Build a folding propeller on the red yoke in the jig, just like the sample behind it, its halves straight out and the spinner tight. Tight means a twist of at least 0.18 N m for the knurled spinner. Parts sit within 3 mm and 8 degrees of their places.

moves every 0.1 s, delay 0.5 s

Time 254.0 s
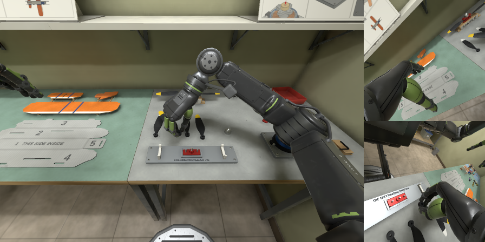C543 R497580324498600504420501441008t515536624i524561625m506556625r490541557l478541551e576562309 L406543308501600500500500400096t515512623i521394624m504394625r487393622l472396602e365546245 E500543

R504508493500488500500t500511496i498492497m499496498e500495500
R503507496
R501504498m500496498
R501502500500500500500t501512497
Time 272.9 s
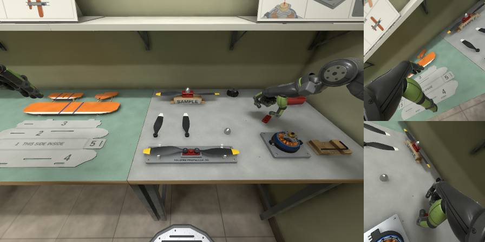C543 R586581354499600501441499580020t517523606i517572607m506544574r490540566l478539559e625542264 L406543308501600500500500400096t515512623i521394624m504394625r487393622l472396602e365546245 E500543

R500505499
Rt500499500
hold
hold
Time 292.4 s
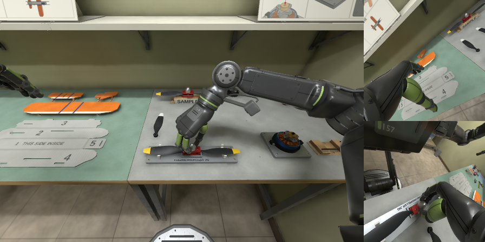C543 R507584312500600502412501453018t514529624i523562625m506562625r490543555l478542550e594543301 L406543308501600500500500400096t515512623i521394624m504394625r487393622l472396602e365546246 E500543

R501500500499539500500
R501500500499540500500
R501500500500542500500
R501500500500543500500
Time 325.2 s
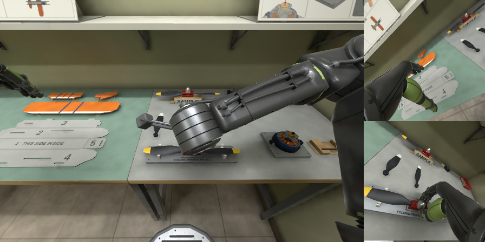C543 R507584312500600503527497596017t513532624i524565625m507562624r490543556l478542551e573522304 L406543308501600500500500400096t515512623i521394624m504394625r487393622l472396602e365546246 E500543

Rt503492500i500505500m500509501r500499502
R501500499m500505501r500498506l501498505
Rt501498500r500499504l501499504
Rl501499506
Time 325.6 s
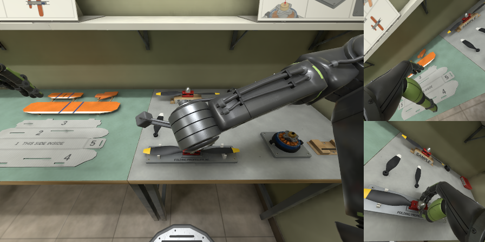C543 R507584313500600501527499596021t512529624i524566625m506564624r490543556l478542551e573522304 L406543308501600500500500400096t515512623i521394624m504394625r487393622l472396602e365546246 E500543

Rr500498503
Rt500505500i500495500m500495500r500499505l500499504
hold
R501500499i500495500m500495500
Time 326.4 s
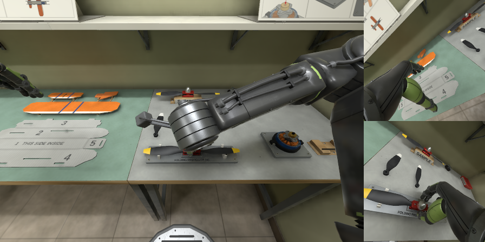C543 R507584312500600501527499596030t515524624i524569626m507569625r490540564l478539559e573522304 L406543308501600500500500400096t515512623i521394624m504394625r487393622l472396602e366545246 E500543

Rt500498500i500501500m500495500l500500501
hold
Rt500503500i500499500m500499500
Rt501514497i499494499m499496498r500501498l500501498
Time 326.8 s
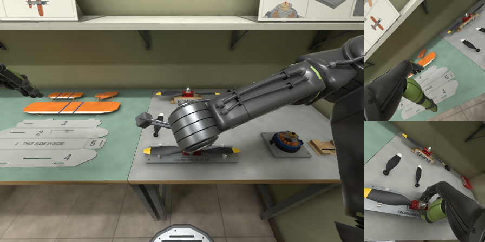C543 R507584312500600501527499596022t516528624i524565625m507565625r490540566l479539559e573522304 L406543308501600500500500400096t515512623i521394624m504394625r487393622l472396602e366545246 E500543

Rt501518496i499492498m499494497r500500497l501500497
Rt501515496m499492496r500500497l501500497
Rt501516495i499492498m500491496r500500497l501500497
Rt501519493i499491497m500490495r500500497
Rt501520493i499490497r500500497l500500498
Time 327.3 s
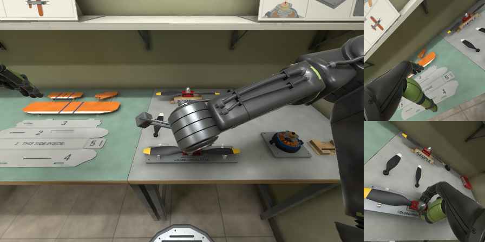C543 R507584312500600501527499596022t515528624i524565625m507563626r490540566l479539560e573522304 L406543308501600500500500400096t515512623i521394624m504394625r487393622l472396602e365545246 E500543

Rt501522492i499489496m499488495r500500497l500500498
Rl500500498
R501499500499502500500t502523492r500501497l500501498
R501499500499507500500t502524491i498489496l500501498e491488496
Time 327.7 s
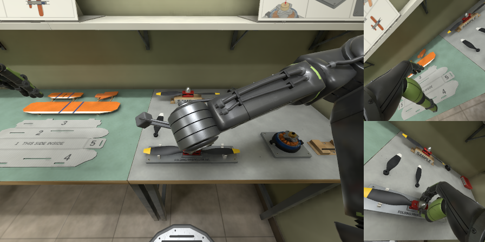C543 R507584312500600501527499596018t516530624i523564625m506563625r490540562l479539556e573522304 L406543308501600500500500400096t515512623i521394624m504394625r487393622l472396602e366545246 E500543

R501499500500512500500m500488495e486483495
R501499500501514500500t502525490i498488496r499501499l500501499e485486497
R501500500500514500500t503525490l500501499e485487496
R501500500500514500500t504527490i497487496m500486495e485486495
R501499500500514500500t506529488i497487495m500485493r500501499l500501499
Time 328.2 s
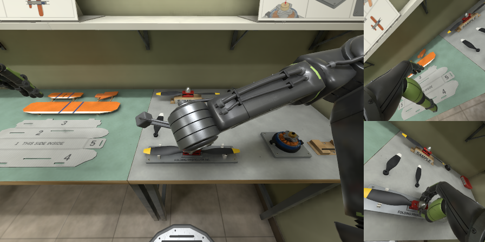C543 R507584312500600500530500595017t515531624i524563625m505562624r490541558l479540553e572520303 L406543308501600500500500400096t515512623i521394624m504394625r487393622l472396602e365545246 E500543

R501499500500514500500
R501500499500514500500t509529488r500502499
R502500499500514500500i497488496e489496499
R502499499500513500500t512529488e489492496
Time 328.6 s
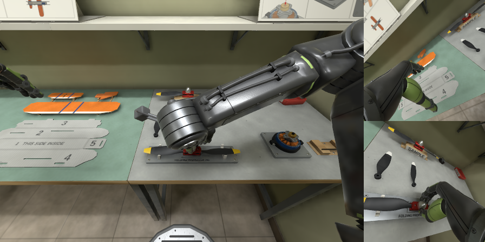C543 R507584312500600500549500587016t512531624i524562625m506562625r490541557l478541551e566514302 L406543308501600500500500400096t515512623i521394624m504394625r487393622l472396602e366546246 E500543

R501499499500500500500e499500500
Rt515530488m498483493
hold
Rt516530488
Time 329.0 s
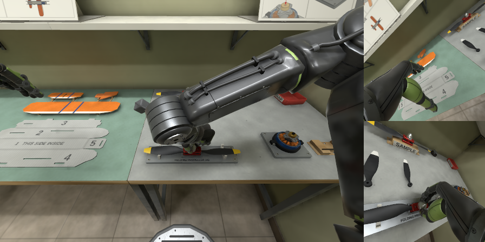C543 R507584312500600500566499576015t509531623i524560624m507563625r490543556l478542551e561513301 L406543308501600500500500400096t515512623i521394624m504394625r487393622l472396602e366545246 E500543

hold
Rt515529488m498484493
R502499499500498501500t508514496i499495498m499492497
R502499499500493501500t500499500i500501500m501500500
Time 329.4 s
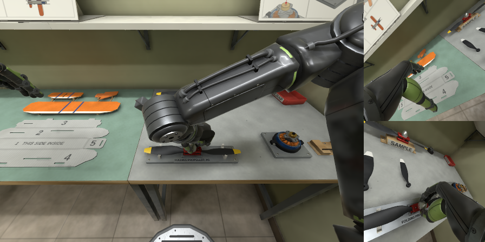C543 R507584312501600501567499574015t509531623i524560624m507563625r490543556l478542551e561513301 L406543308501600500500500400096t515512623i521394624m504394625r487393622l472396602e366545246 E500543

R502499499500490500500t500498500i500502500m501502500
R502499499500489500500t500496500i500504500m501504500
R501499499500490500500t502489500i500512500m500512500r500498502l500499502
R500500499500493500500t504479500i500524500m500520500r500499503l500499503
Rt505484500i499518500m499515500r500498507l501498506
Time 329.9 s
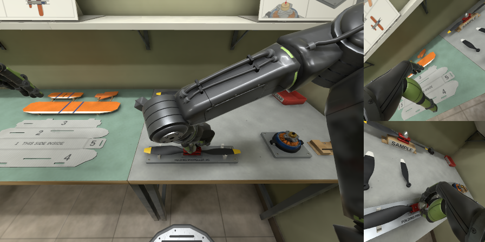C543 R507584312500600501566499575016t509531624i524560625m506563625r490543556l478542551e562513301 L406543308501600500500500400096t515512623i521394624m504394625r487393622l472396602e366545246 E500543

R501499500500499500500t503492500i499509500r500500505l501499503
R501493500t502499500m499501500r500499502
R501483500r500500502l500500502
R507471499500497501500i500499500
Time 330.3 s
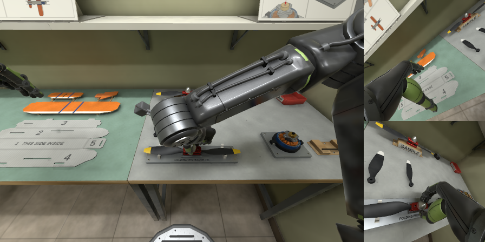C543 R507584312500600501553499585027t509525624i524566625m507569625r490543556l478542551e565513301 L406543308501600500500500400096t515512623i521394624m504394625r487393622l472396602e366545246 E500543

R515461498500493501500r500500502
R529462497500486500500r500500502l500500502
R543470496500479500500
R549478495499476500500
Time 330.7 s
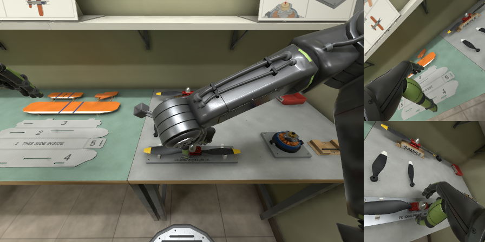C543 R507583312500600501551499586058t514510624i523584625m506583625r490541562l478540556e566513301 L406543308501600500500500400096t515512623i521394624m504394625r487393622l472396602e366545246 E500543

R546482496500477500500r500499501l501499501e567521464
R538486497500481500500e553521466
R529489497500485499500
R518493498500490499500
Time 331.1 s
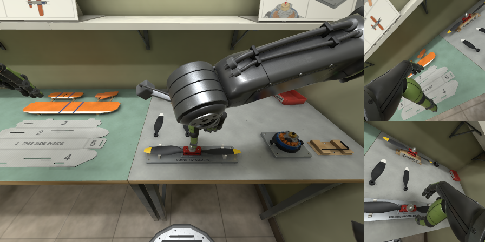C543 R513569312500600501541499591058t515510624i523583625m506583625r490541564l478540558e579509294 L406543308501600500500500400096t515512623i521394624m504394625r487393622l472396602e366545246 E500543

R508497500
R502499501500499500500
hold
R501500500
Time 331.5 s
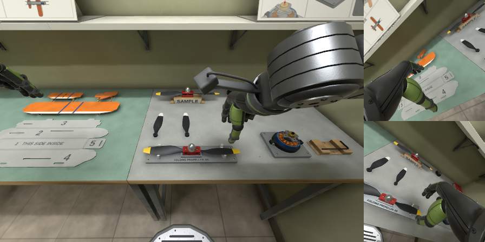C543 R533560310499600501506499600057t515510624i523583625m506583625r490540566l479539560e610519277 L406543308501600500500500400096t515512623i521394624m504394625r487393622l472396602e365546246 E500543

hold
hold
hold
hold
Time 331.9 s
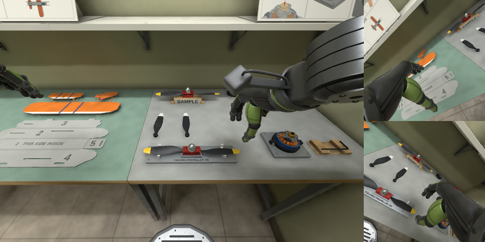C543 R537559309500600501500499600057t515510624i523583625m506583625r490540566l479539560e613521275 L406543308501600500500500400096t515512623i521394624m504394625r487393622l472396602e365546246 E500543

hold
hold
hold
hold
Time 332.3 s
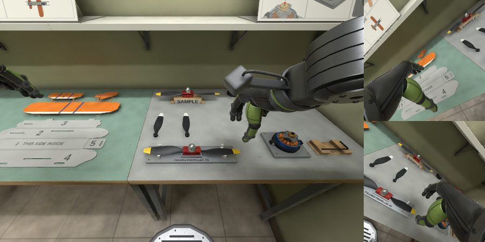C543 R537559309500600501500499600057t515510624i523583625m506583625r490540566l479539560e613521275 L406543308501600500500500400096t515512623i521394624m504394625r487393622l472396602e365546246 E500543

hold
hold
hold
hold
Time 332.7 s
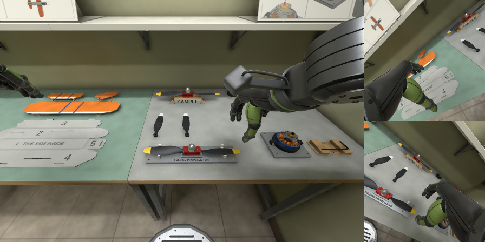C543 R537559309500600501500499600057t515510624i523583625m506583625r490540566l479539560e613521275 L406543308501600500500500400096t515512623i521394624m504394625r487393622l472396602e365546246 E500543

done
